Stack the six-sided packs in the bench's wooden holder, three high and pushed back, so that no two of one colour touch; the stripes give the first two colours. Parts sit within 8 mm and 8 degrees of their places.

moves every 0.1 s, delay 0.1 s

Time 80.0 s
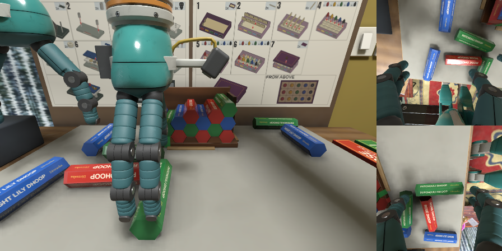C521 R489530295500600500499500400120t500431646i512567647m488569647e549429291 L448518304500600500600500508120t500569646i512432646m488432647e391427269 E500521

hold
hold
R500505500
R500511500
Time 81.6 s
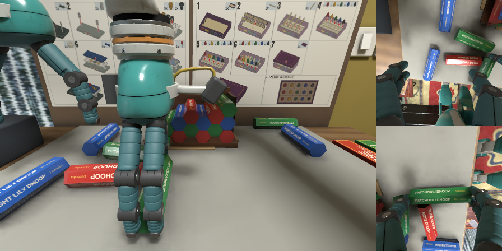C521 R489535296500600500499500400110t500437647i512564647m488565648e547432292 L449518304500600500600500508120t500569646i512432646m488432647e391427269 E500521

R514462525500500499500 L517504500
R518464532 L525506500
R520469538 L531509500e529496520
R521474541 L533513500
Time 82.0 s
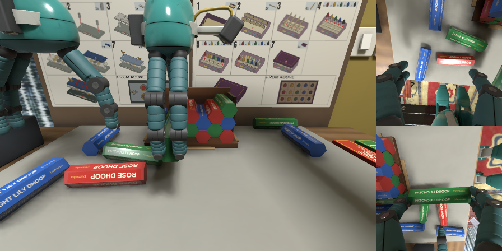C521 R496519307500600500500500400110t500437646i512563647m488564647e557426290 L457520304500600500600500508120t500569646i512432646m488432647e396427274 E500521

R521480543 L527516500
R520485545 L519518500500500500500
R517492547 L511516500
R514498545 L505513500
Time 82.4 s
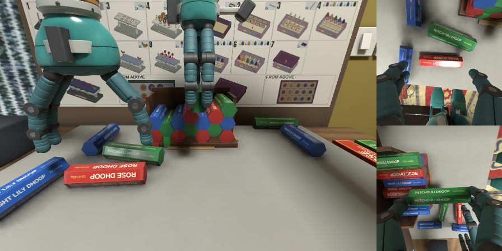C521 R505511326500600499500499400110t500437646i512563647m488564647e565428291 L468527304500600500600500508120t500569646i512432646m488432647e408427282 E500521

R509504536 L501509500
R505508525 L500505500
R502508513 L499502500
R500507505
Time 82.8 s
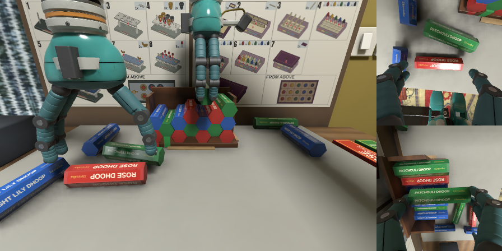C521 R508513340500600499500499400110t500437646i512563647m488564647e563435294 L468530304500600500600500508120t500569646i512432646m488432647e410429284 E500521

hold
hold
hold
R500505501 L500506499
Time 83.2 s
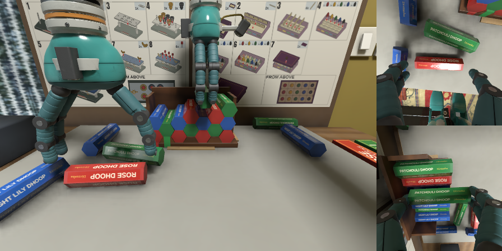C521 R508515341500600500500500400110t500437646i512563647m488564647e562437295 L468530304500600500600500508120t500569646i512432646m488432647e410430284 E500521

R500510501 L500512499500501500500
R500512501 L500516500
R500511501e498503501 L500516501
R499509500e499502500 L500513500
